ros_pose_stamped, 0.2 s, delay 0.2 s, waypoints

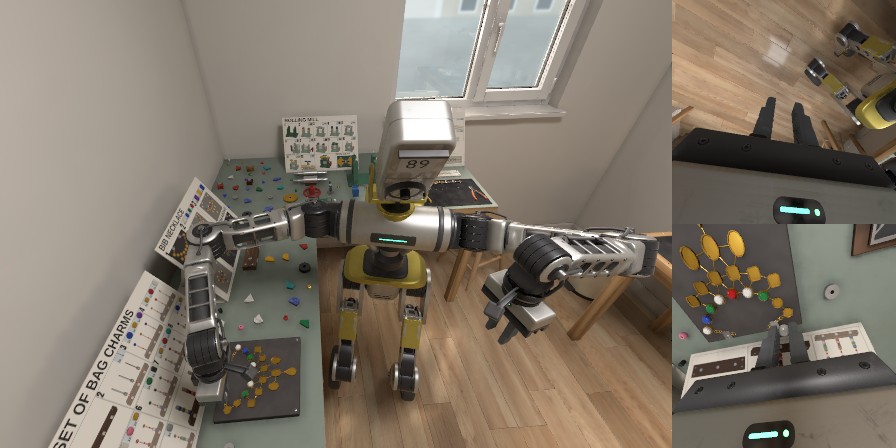R 460 -375 101, 1 -6 -100, 97 23 -1, 14. L 341 214 317, 0 -1 -100, -87 -49 1, 24. Base. Camera 734 -51 877, -77 -12 -63, -15 99 -1
right_pose: {position: {x: 0.4601, y: -0.3750, z: 0.1011}, orientation: {x: 0.619, y: 0.785, z: -0.021, w: 0.021}}
right_gripper: {position: 0.0143}
left_pose: {position: {x: 0.3412, y: 0.2140, z: 0.3168}, orientation: {x: 0.863, y: -0.506, z: 0.000, w: 0.004}}
left_gripper: {position: 0.0243}
base: {forward: 0.0000, left: 0.0000, turn_left: 0.000}

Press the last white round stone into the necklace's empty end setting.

right_pose: {position: {x: 0.4687, y: -0.3778, z: 0.0509}, orientation: {x: 0.617, y: 0.786, z: -0.020, w: 0.024}}
right_gripper: {position: 0.0003}
left_pose: {position: {x: 0.3403, y: 0.2146, z: 0.3171}, orientation: {x: 0.866, y: -0.500, z: 0.000, w: 0.003}}
